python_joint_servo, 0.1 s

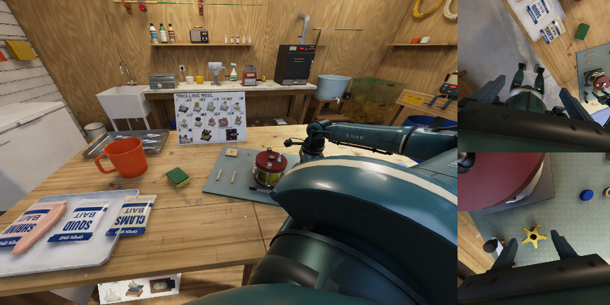R joints 80 122 -96 105 -88 75 -46, 178 -605 58, 0 1 -100, 49 -87 -1, 68. L joints 160 3 -121 63 -20 108 -130, 352 19 512, 0 0 -100, 0 -100 0, 110. Torso joints 447. Base. Head -47 35. Camera 89 -65 492, 55 -60 -57, -74 -68 0
right.servo_j([1.401, 2.121, -1.679, 1.835, -1.542, 1.304, -0.811])
right.gripper.move(0.068)
left.servo_j([2.786, 0.058, -2.118, 1.094, -0.350, 1.885, -2.266])
left.gripper.move(0.110)
torso.move(0.447)
base.move(0.000, 0.000, 0.000)
head.move(-0.828, 0.609)

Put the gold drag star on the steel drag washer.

right.servo_j([1.397, 2.114, -1.690, 1.830, -1.544, 1.295, -0.816])
